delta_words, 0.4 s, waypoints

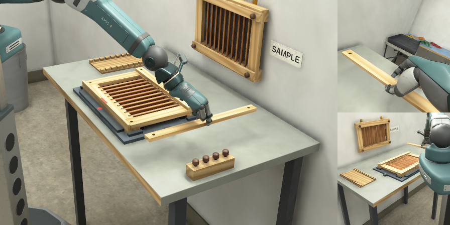R 114 684 1283, 31 92 25, 63 -1 -78, 13, tips 15 28 124, 15 67 125, 6 44 64. Base. Camera 763, 1 46 89, 100 -1 0

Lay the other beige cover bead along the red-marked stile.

R up 13 tipaway 0 close 13t501510498i501491498m500501499 B500500500
